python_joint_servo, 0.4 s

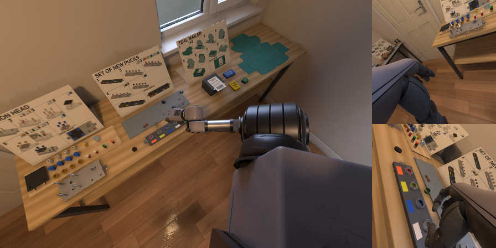R joints -30 32 106 5 -36 22, 345 -447 55, 8 -15 -99, 100 -2 8, 13, tips 15 27 108, 23 66 110, 5 44 74, -11 40 66, -27 37 59. L joints -29 19 141 8 -74 15, 320 310 187, 0 0 -100, -100 0 0, 96, tips 15 12 123, 26 -105 124, 5 -106 125, -16 -106 122, -40 -102 103. Torso joints 612. Base. Camera 176 -61 865, 11 -43 -89, -97 -25 0
right.servo_j([-0.525, 0.559, 1.857, 0.086, -0.623, 0.382])
right.gripper.move(0.013)
right.move_thumb(0.015, 0.027, 0.108)
right.move_index(0.023, 0.066, 0.110)
right.move_middle(0.005, 0.044, 0.074)
right.move_ring(-0.011, 0.040, 0.066)
right.move_little(-0.027, 0.037, 0.059)
left.servo_j([-0.501, 0.338, 2.455, 0.141, -1.290, 0.270])
left.gripper.move(0.096)
left.move_thumb(0.015, 0.012, 0.123)
left.move_index(0.026, -0.105, 0.124)
left.move_middle(0.005, -0.106, 0.125)
left.move_ring(-0.016, -0.106, 0.122)
left.move_little(-0.040, -0.102, 0.103)
torso.move(0.612)
base.move(0.000, 0.000, 0.000)

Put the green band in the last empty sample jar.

right.servo_j([-0.213, 0.578, 1.690, 0.805, -0.734, -0.757])
right.move_index(0.022, 0.066, 0.110)
right.move_little(-0.027, 0.038, 0.059)
left.servo_j([-0.501, 0.340, 2.455, 0.143, -1.290, 0.273])
